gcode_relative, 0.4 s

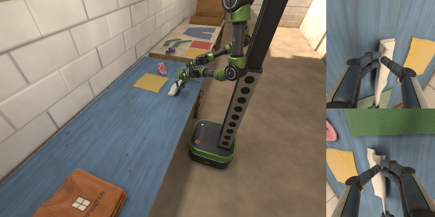R 397 -122 894, 38 0 -92, -92 1 -38, 0, tips 0 -8 145, 12 8 147, -12 7 147. L 399 100 893, 38 0 -92, 92 -1 38, 0, tips 0 9 145, 12 -7 146, -12 -8 146. Base. Camera 63 1277 1725, 29 -69 -67, -93 -37 -2

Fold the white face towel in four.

T1 G91 G1 X-27.1 Y0.6 Z-19.1 A0.0 B-4.0 C-0.2 S0.0
T2 G91 G1 X-27.5 Y0.6 Z-19.0 A-0.1 B-3.9 C0.0 S0.0
